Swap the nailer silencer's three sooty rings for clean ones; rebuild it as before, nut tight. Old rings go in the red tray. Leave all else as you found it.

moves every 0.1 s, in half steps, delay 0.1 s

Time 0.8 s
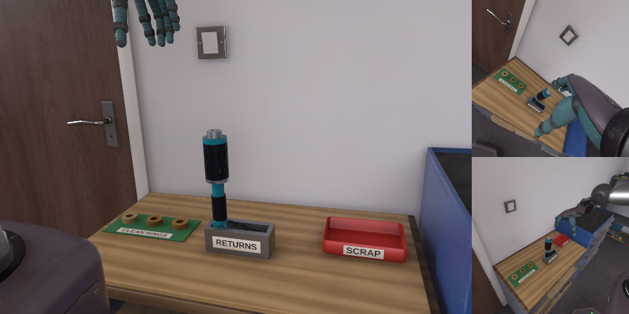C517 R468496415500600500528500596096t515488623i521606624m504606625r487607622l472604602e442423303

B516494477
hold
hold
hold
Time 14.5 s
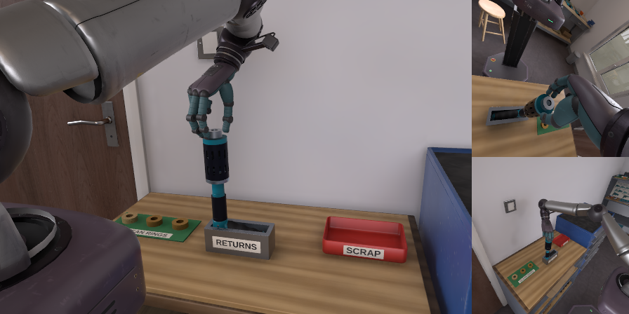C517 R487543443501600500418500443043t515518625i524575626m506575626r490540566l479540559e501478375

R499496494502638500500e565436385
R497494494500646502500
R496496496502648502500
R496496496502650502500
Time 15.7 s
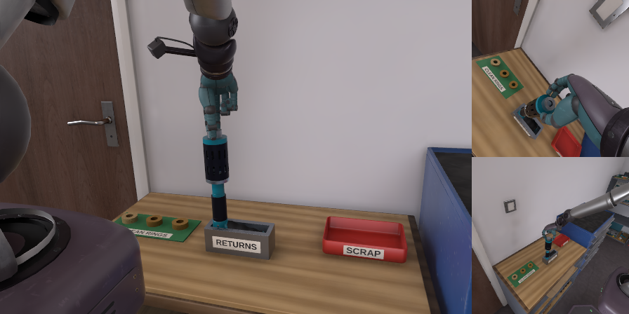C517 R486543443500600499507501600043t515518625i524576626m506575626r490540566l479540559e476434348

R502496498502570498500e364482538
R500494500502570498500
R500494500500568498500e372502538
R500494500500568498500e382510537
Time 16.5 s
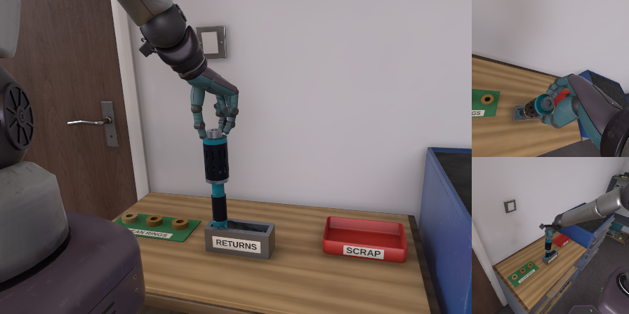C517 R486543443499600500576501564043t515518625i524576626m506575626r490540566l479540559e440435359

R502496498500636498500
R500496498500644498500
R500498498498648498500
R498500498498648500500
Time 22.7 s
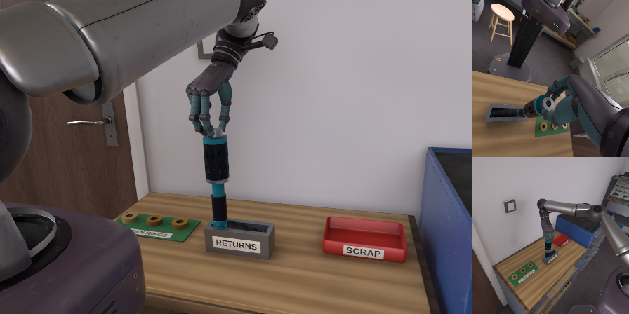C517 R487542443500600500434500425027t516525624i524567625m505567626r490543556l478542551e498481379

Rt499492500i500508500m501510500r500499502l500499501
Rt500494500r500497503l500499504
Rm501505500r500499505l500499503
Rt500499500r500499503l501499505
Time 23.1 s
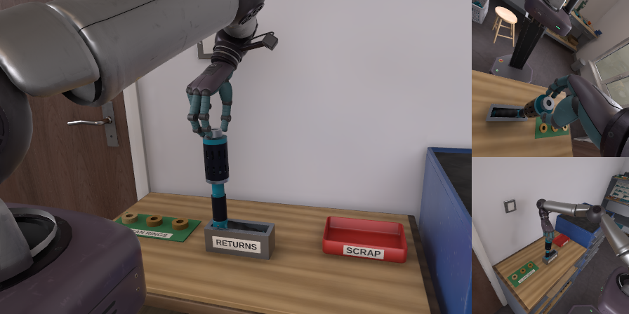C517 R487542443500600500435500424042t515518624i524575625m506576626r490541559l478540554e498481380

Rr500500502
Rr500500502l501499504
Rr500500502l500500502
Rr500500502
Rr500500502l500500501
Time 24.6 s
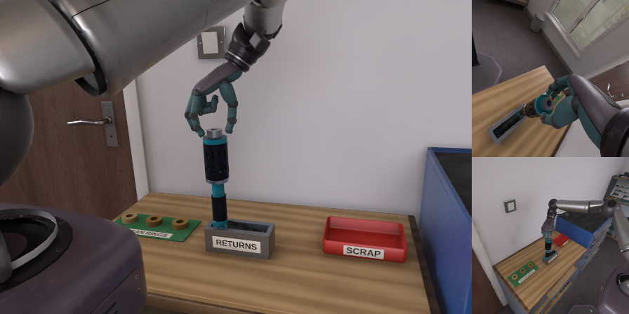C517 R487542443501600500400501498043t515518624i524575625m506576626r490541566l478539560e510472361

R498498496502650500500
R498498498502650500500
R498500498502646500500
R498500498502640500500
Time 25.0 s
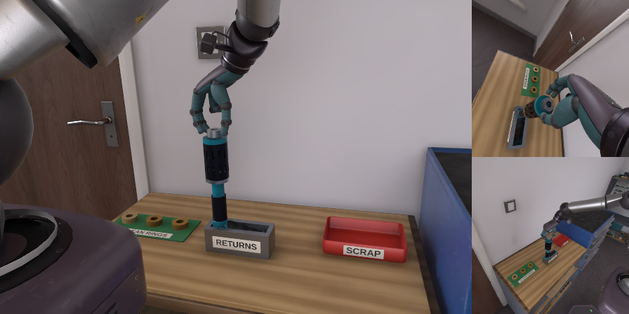C517 R486542443500600499440501580043t515518624i524575625m506576626r490541566l478539560e502449344

R500498498502620500500
R502494498504600498500
R504494498504582498500e356448533
R502494498502574498500e362464535
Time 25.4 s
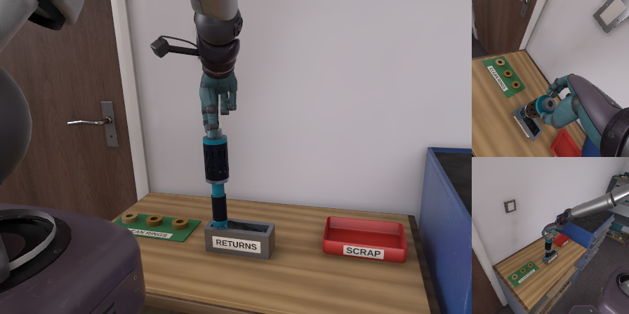C517 R486543443499600499501501600043t515518624i524575625m506576626r490541566l478539560e477435348

R502494498502572498500e364478540
R500494500500570498500
R500492500500570498500e368498540
R500494500500570498500e380508537
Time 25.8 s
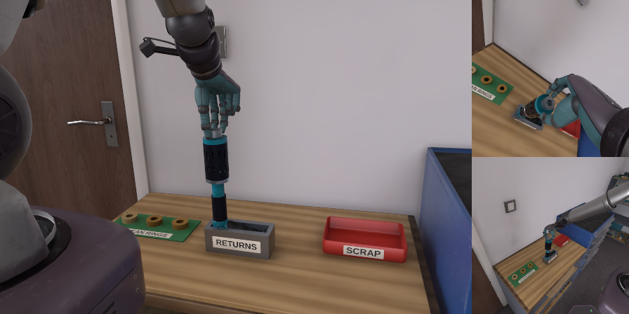C517 R486543443499600499536501593043t515518624i524575625m506576626r490541566l478539560e461432352

R502496498500580498500
R502496498500596498500
R502496500500614496500e378548557
R500494500500630496500
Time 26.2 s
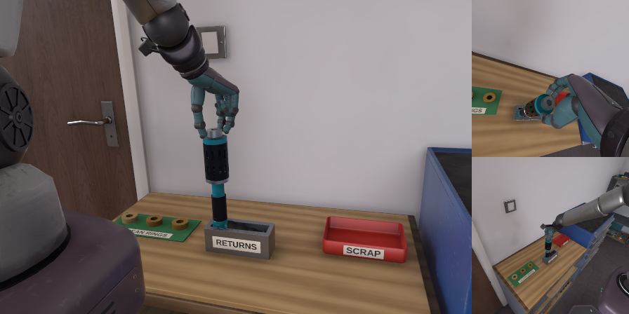C517 R486542443498600499578502563043t515518624i524575625m506576626r490541566l478539560e437436361

R502496500500640496500
R502496498500646498500
R500498498498648500500
R498500498498648500500
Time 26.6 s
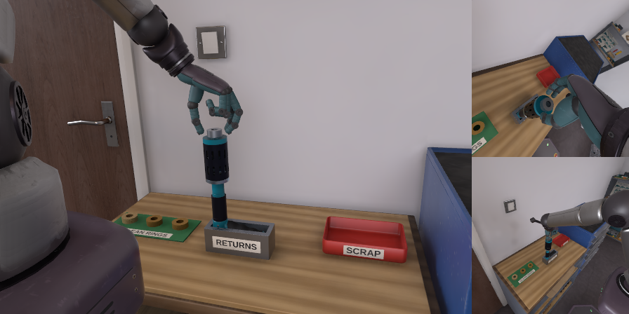C517 R487542443500600501600500500043t515518624i524575625m506576626r490541566l478539560e427445370

R498502496498648502500
R498504496498648502500
R501504494498644502500
R501502494498628504500
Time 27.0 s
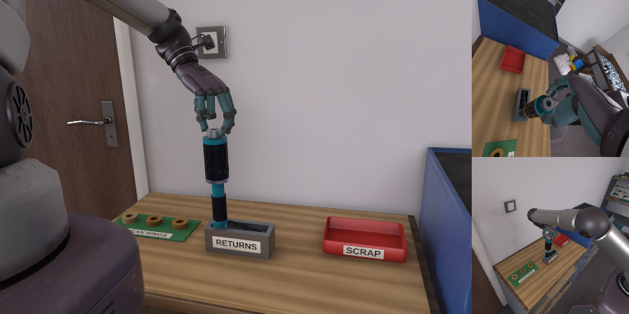C517 R487542444501600501567500426043t515518624i524575625m506576626r490541566l478539560e430461386

R501502494498602504500t500505500i500495500m500494499
R501500494500564504500
R500500496500532502500i500495500m500495500
R500500496500512502500t500504500i500495500m500496500
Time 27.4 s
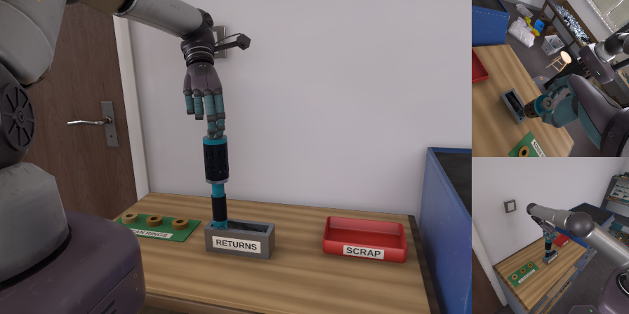C517 R487542443501600500508500400034t515522624i524571625m506571625r490541566l478539560e442472394

Ri500495500m500496500
Rt500504500i500495500m500495500
Rt500499500i499500500m500496500
Rt500501500i499499500m501500500
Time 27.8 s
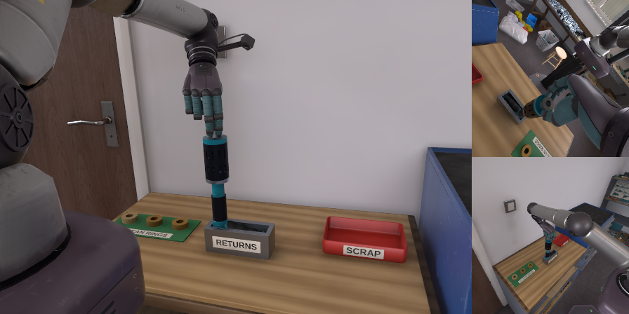C517 R487542443500600500505500400028t515524624i524567626m506567625r490541566l478539560e443472394

Rt500508498i499496499m500498499l501500499
Rt501514497i500493498m500496498r500500497l501500497
Rt501512497i500494498
Rt501511498r500500497l501500497
Ri499494499m499495499r500500497l501500498
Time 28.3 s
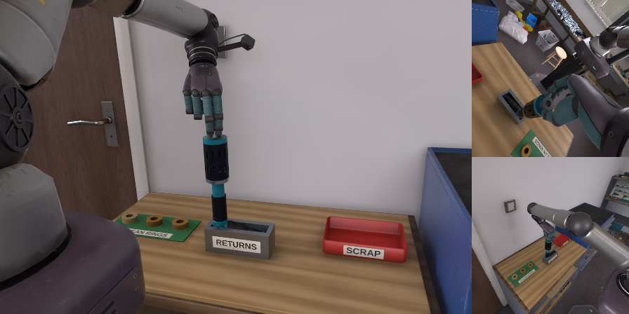C517 R486542443500600500505500400026t515525624i524566625m507566625r490541563l479539557e443472394

Rl500500498
Rr500500497l500500498
hold
Rm500496498r500501497l500501498
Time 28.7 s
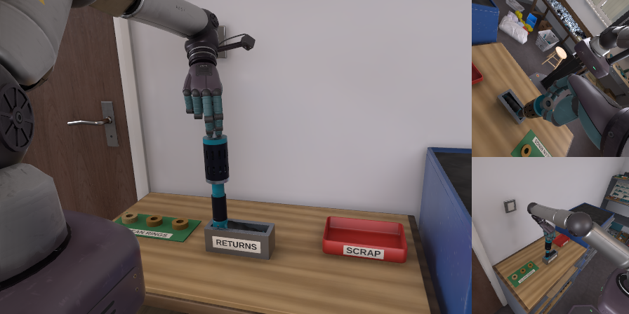C517 R487542443500600500505500400025t515525624i524566626m506565625r490540559l479539554e443472394

R502498498500482500500
R500498498500456500500
R500498498502420500500t502511498r499501498l500501498
R500498496500388500500
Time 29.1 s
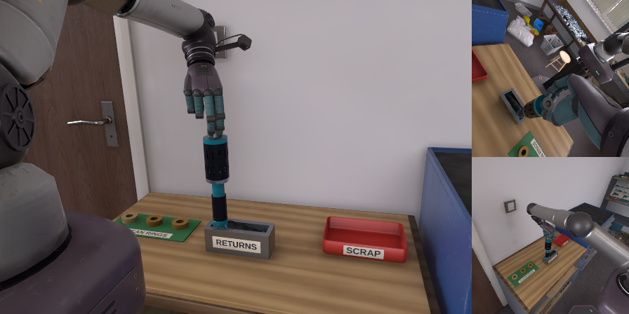C517 R487542443500600500519500402025t515525624i524566626m506565625r490541557l479540552e441471393

R500498496500366500500t501512497i499493498l500501499
R500498496500356500500t500513497i499492498m500495499r500501499
R500498496500352500500t500515496m500495498
R500498496500350498500t500516496i499491498m500494498r500501500
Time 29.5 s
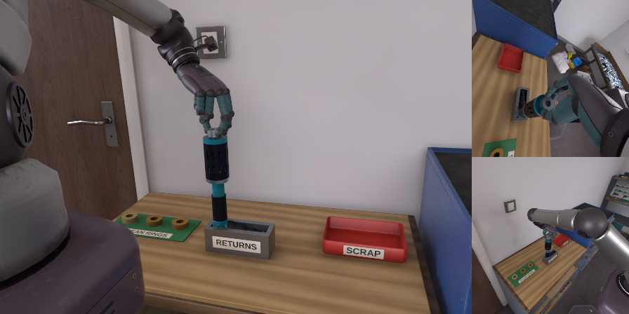C517 R487542443499600500579501439025t516526624i524566626m506565625r490542556l478542551e429460385

R500498496500350498500
R500498498500350498500e533408409
R500498498500356498500
R500500498502362500500
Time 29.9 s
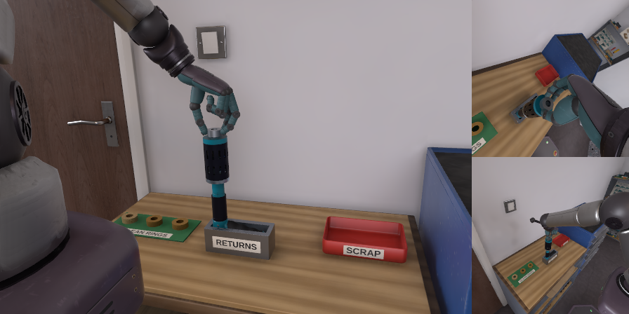C517 R487542443500600499598501518025t516526624i524566626m506565625r490543556l478542551e427444370

R498500496502374500500
R500498496502392500500
R500498498502412500500
R502498498502424500500e618486461
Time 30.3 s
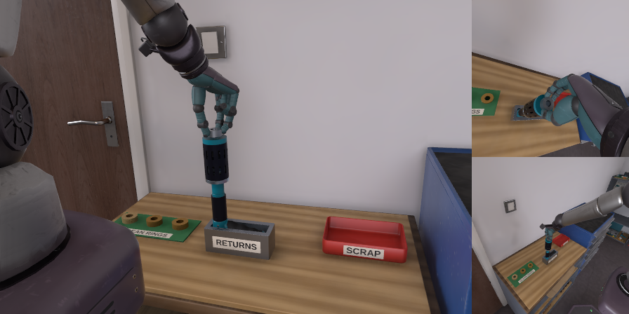C517 R487542443500600499559501580024t516526624i524566626m506565625r490543556l478542551e448433357

R502500498502428500500
R502500496502428500500e632506460
R502498496502428502500
R502498498502428502500e638526461
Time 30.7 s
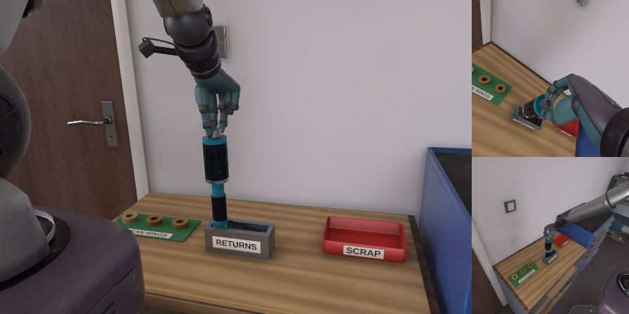C517 R487542443501600499523501597024t516526624i524566626m506565625r490543556l478542551e468433350

R502500498500426502500
R500500500500408502500
R500498500500390502500
R502498498502372504500t499515496i498491497m500495498
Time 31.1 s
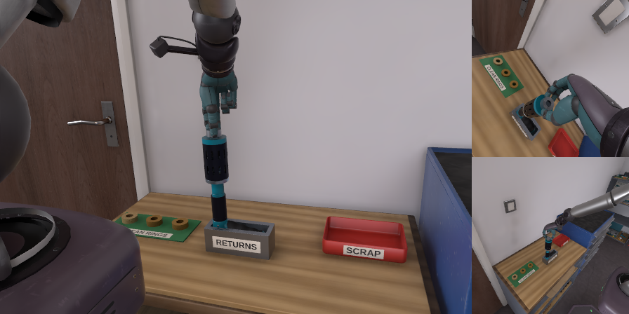C517 R486542443502600498474502597024t516526624i524566626m506565625r490543556l478542551e492441345

R504496498502360504500
R504496498502354504500
R504498498502352504500
R502498496500352504500
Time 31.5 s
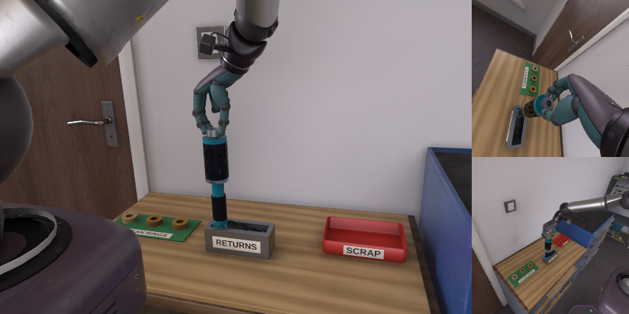C517 R486542444502600500418501558024t516526624i524566625m506565625r490543556l478542551e508457347

R500498496498352504500
R498498496498352502500
R498498496498354502500
R498498496498368500500
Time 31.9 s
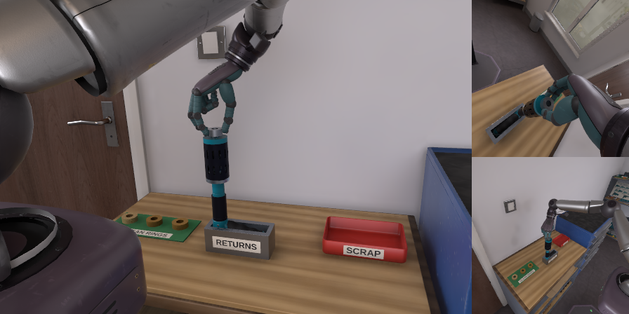C517 R487542444500600501405501468024t516526624i524566625m506565625r490543556l478542551e507477368

R499498494496388500500t499513497i499492498m501495499
R499498494496422500500t500505499i499497499m500498499
Rt500499500i500501500m500501500
R500498496t500497500i500503500m500503500
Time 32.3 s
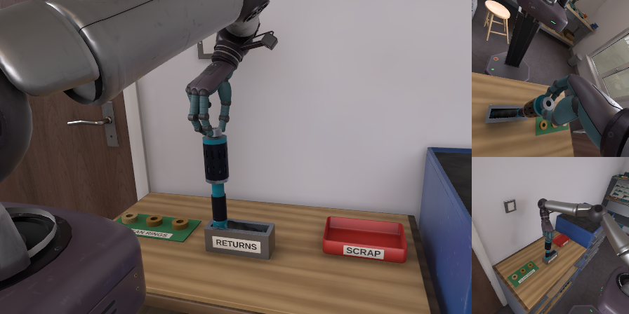C517 R486542443500600501432500427026t516526624i524566626m506566625r490543556l478542551e500481378

Rt500496500i500504500m500505500
Rt500492500i500509500m500508500r500499504l500499503
Rt499495500i500507500
Ri500504500r500497504l501498506
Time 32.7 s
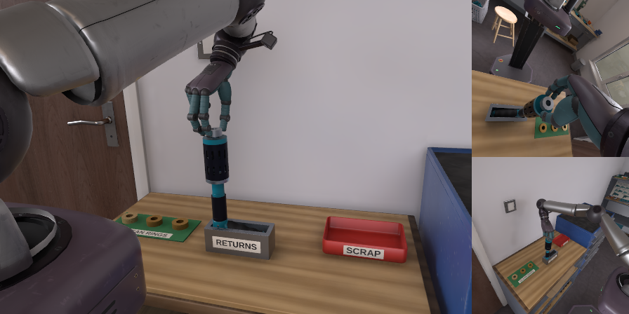C517 R486542443500600500435500424041t516518624i524575626m506574625r490542559l478541553e498481380

Rr500499505
Rr500499505l500500503
Rr500500504l500500502
hold
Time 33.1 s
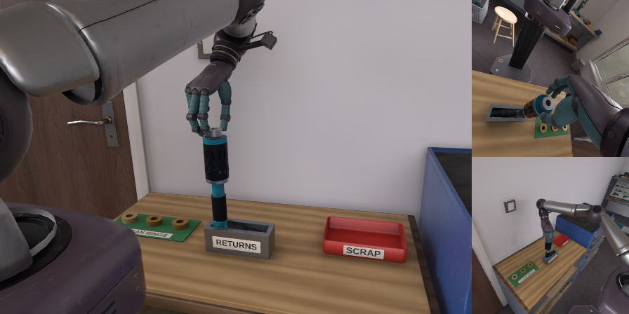C517 R486542443500600500434500424042t515518624i524576626m506575625r490540565l478540558e498481380

hold
R500498496500526500500l501500501
R500498496500556500500
R503496494502594500500
R503496494502620500500e571462408
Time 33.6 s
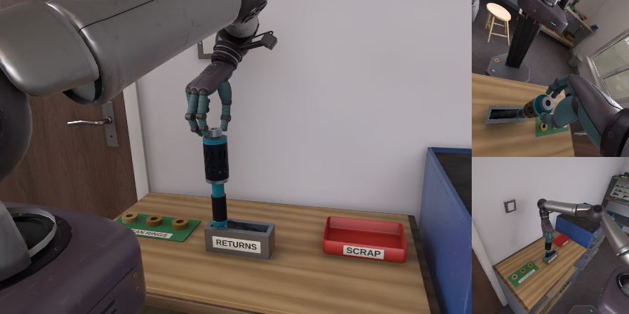C517 R486542443500600500426500432042t515518624i524576626m506575625r490540566l479539559e500481378

R501494494502636500500
R499496494500642502500
R498496496502644502500
R498498498502646502500
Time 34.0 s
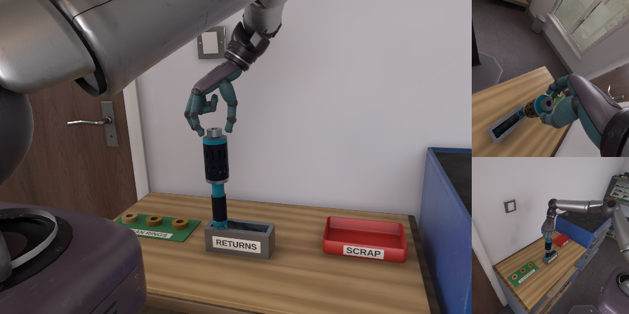C517 R487542443501600500400501496042t515518624i524576626m506575625r490540566l479539559e510472362

R498498498502646500500
R498498498502646500500
R498500498502644500500
R498500498502640500500
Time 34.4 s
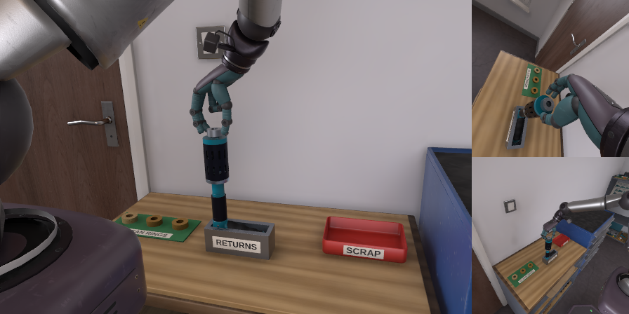C517 R486542443500600499436501577042t515518624i524576626m506575625r490540566l479539559e503450344

R500498498502622498500
R502494498504602498500
R502492498504588498500e350442532
R502494498502580498500e354460537
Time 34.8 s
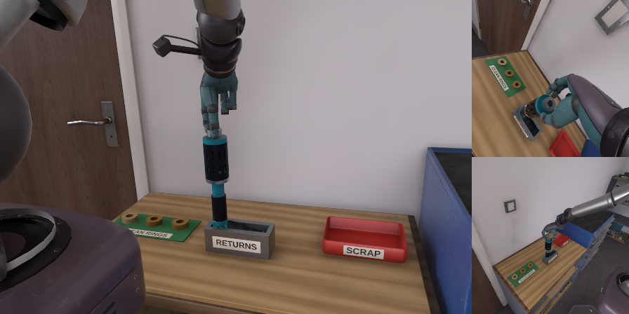C517 R486542443499600498492502600042t515518624i524576626m506575625r490540566l479539559e484437346

R500494500502576498500
R500494500500572498500e358486541
R498492500502572498500e366496538
R500494498500574498500e378508537
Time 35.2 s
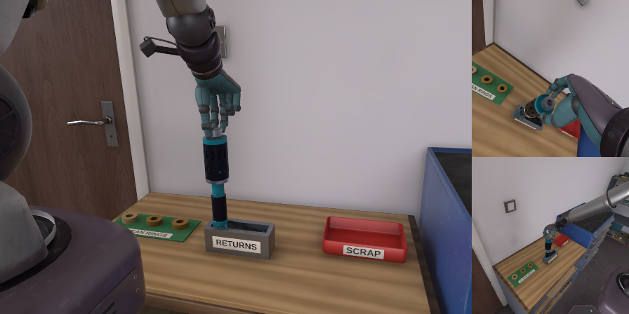C517 R486542443499600499536501593042t515518624i524576626m506575625r490540566l479539559e461432352

R502496500500584496500
R502496500500596496500
R500496502500600496500e391540552
R500496500500596496500
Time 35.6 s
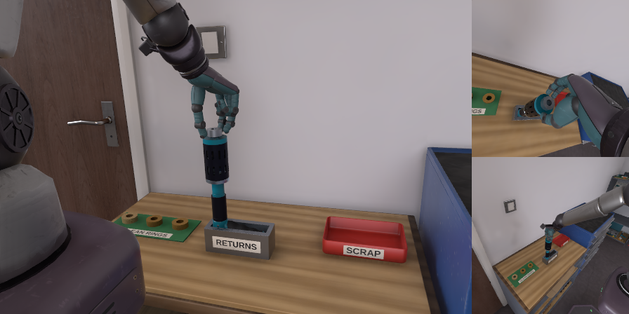C517 R486542443499600500573501568042t515518624i524576626m506575625r490540566l479539559e442434359

R500496498500576498500t500505500i500494500m500496500
R500498498500548498500
R500498498t500505500i500494500m500496500
Rt500504500i500494500m500496500
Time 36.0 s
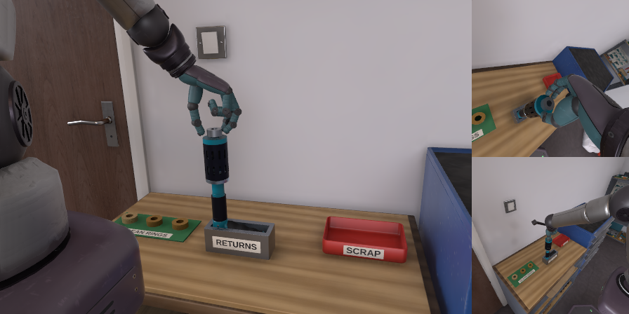C517 R486542443500600501596500528035t515521624i524571626m506572625r490540566l479539559e431440365

Rt500504500i500494500m500496500
Rt500504500i500494500m500496500
Rt500500499i499500499m501496500
Rt500504499i499496499m500499500
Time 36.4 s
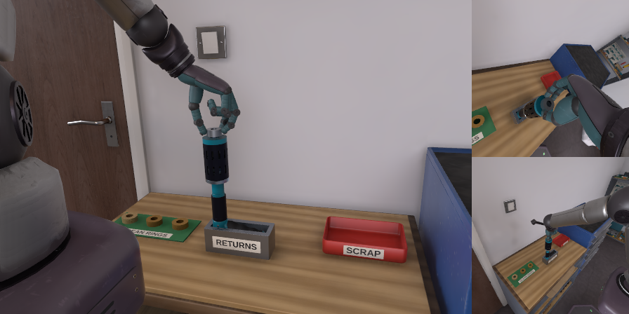C517 R486542443500600500597500525027t515524624i524566626m506567625r490540566l479539559e430441366

R500500496t501511497i499494498m500497498r500500498l500500498
Rt501512497i499493498r500500497
Rt501511498m500496499r500500497l501500497
Rm500496499r500500497
Rr500500497l501500498
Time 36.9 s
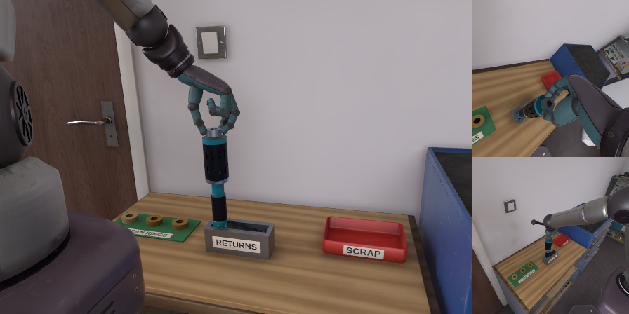C517 R486542443500600500597500525025t515526624i524565625m506567625r490540562l479539556e430441366

Rr500500497l500500498
hold
Rr500501497l500500498
R502498498500496500500
R502498496500472500500r500501498l500501498
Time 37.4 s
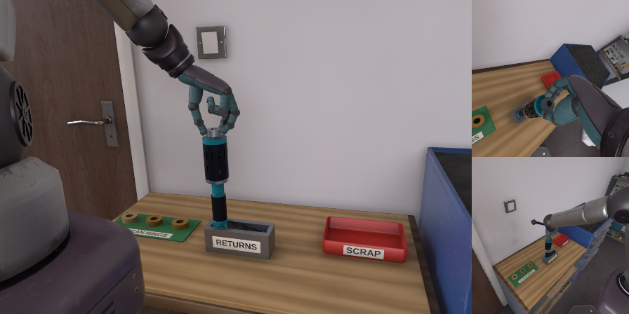C517 R486542443500600500597500525025t515526624i524565625m506567625r490541558l479540553e430441366

R500498496500446500500
R501498494500420500500r499501498
R501500494500404502500
R500500496500400502500i499493498m500495498r500501499l500501499
